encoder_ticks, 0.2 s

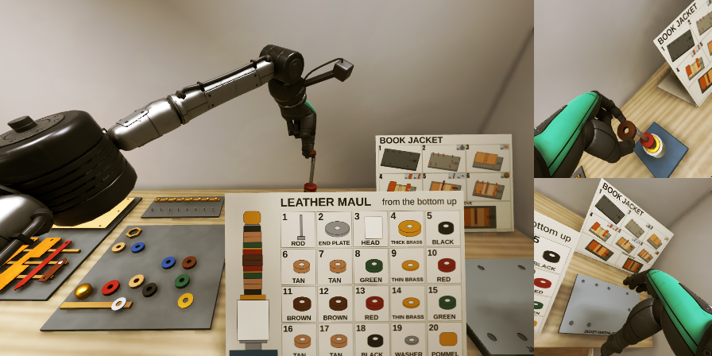R joints 88 110 -55 128 -92 78 -144, 379 -425 251, 0 0 -100, 97 -26 0, 96, tips 15 -12 123, 21 106 124, 4 106 125, -13 107 122, -28 104 102. L joints 110 7 -80 55 81 -70 36, 651 -65 272, -6 -16 -99, -96 29 1, 17, tips 15 -26 124, 15 -71 125, 6 -45 63, -10 -42 56, -22 -42 51. Torso joints 229. Base. Camera 158 6 465, 87 6 -49, 7 -100 -1
3054,3298,1426,3504,997,2939,411,96,15,-12,123,21,106,124,4,106,125,-13,107,122,-28,104,102,3300,2130,1136,2670,2967,1247,2455,17,15,-26,124,15,-71,125,6,-45,63,-10,-42,56,-22,-42,51,229,0,0,2048

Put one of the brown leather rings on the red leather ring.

3054,3298,1426,3504,998,2939,411,96,15,-12,123,21,106,124,4,106,125,-13,107,122,-28,104,102,3301,2124,1135,2672,2964,1247,2463,1,16,-34,122,16,-63,124,6,-45,63,-11,-42,56,-21,-41,52,229,0,0,2048
